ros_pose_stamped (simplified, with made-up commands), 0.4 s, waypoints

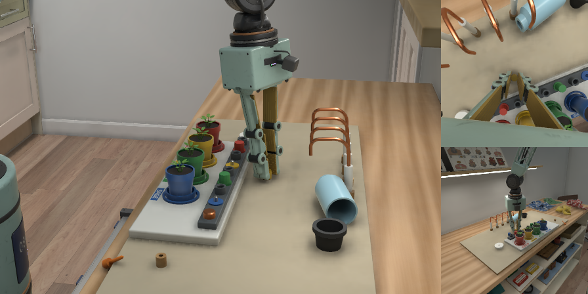R 638 -108 900, 9 -11 -99, -78 -62 0, 19. Base. Camera 348 -1257 1412, 16 91 -37, 98 -17 -1
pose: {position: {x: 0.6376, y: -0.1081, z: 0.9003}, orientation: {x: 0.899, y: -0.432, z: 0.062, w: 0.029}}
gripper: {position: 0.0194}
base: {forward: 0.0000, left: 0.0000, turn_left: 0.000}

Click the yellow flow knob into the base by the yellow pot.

pose: {position: {x: 0.6370, y: -0.1082, z: 0.9036}, orientation: {x: 0.899, y: -0.432, z: 0.061, w: 0.028}}
gripper: {position: 0.0097}
base: {forward: 0.0002, left: 0.0004, turn_left: 0.001}
